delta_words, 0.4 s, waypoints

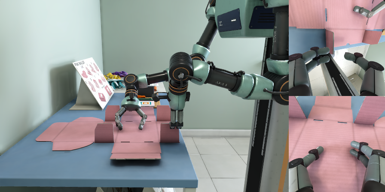R -59 354 867, 2 67 -74, -99 -9 -11, 67, tips 0 -42 142, 12 42 142, -12 41 143. L 108 281 754, 0 88 47, 0 -47 88, 32, tips 0 25 130, 12 -24 131, -12 -24 130. Base. Camera 373, 0 24 97, 100 0 0

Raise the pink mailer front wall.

R right 1 down 10 away 1 tipleft 1 close 2t500502501i500500500m500500500 L left 1 down 19 near 1 tipnear 1 close 4t500497499i500502500m500501500
